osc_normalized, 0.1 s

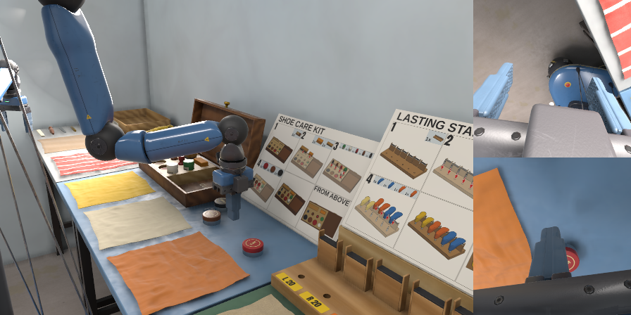R 135 -595 76, -1 0 -100, 71 -71 0, 0. L 519 340 166, 0 0 -100, 0 -100 0, 94. Base. Camera -808 -805 548, 93 20 -31, 21 -98 0

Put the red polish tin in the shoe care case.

[-0.034, -0.043, -0.012, 0.000, 0.000, 0.000, 0.15, 0.000, 0.000, 0.000, 0.000, 0.000, 0.000, -1.00, 0.000, 0.000, 0.000]
